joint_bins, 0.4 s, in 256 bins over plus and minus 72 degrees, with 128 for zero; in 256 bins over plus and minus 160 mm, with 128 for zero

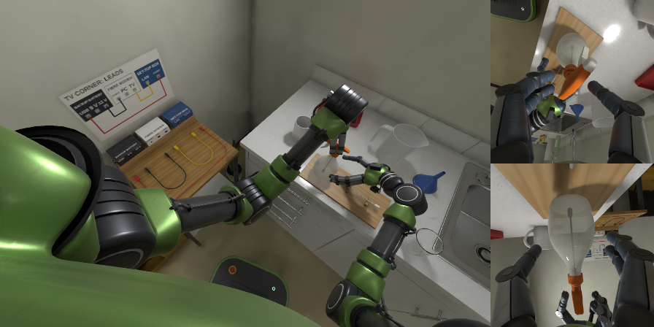R joints 16 5 101 51 -60 -164, 595 -170 101, 22 83 -50, -97 26 0, 100, tips 0 -58 148, 12 59 149, -12 59 149. L joints -32 34 96 -14 -90 -142, 609 -109 211, 2 -25 -97, 100 9 0, 50, tips 0 32 144, 12 -34 146, -12 -34 146. Torso joints 692. Base. Camera 98 24 772, 48 20 -85, 37 -93 0

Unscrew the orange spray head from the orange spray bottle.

121 128 124 126 136 129 235 128 122 127 128 132 127 128 132 127 127 125 123 128 136 131 121 128 134 129 128 124 129 128 124 129 128 128 128 128
